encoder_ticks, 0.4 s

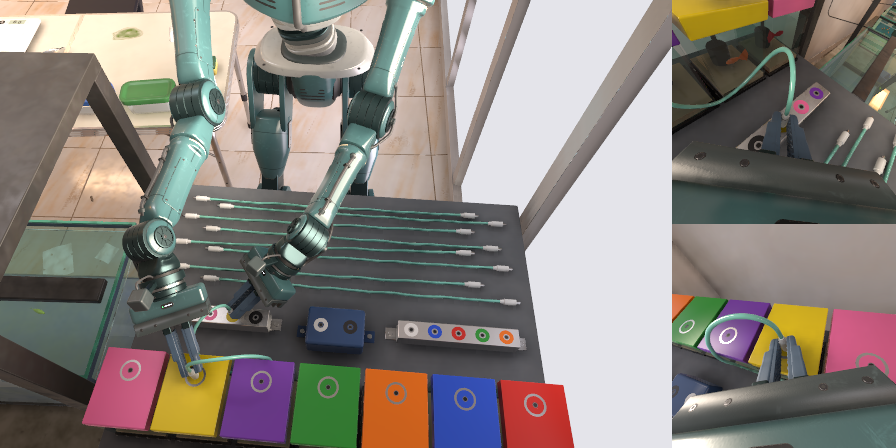R joints 55 -10 15 41 13 -45 -38, 769 -117 152, 75 33 -56, 41 -91 0, 10. L joints 38 -14 -15 48 38 -45 -52, 633 -90 56, 49 -66 -58, -81 -58 -3, 10. Torso joints 436. Base. Camera 945 133 881, -53 -4 -85, -7 100 -1
2669,1936,2221,2514,2192,1531,1612,10,2483,1893,1876,2592,2479,1532,1455,10,436,0,0,2048

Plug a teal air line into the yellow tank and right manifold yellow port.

2667,1935,2220,2518,2191,1528,1614,22,2481,1893,1874,2596,2475,1531,1460,22,437,0,0,2048
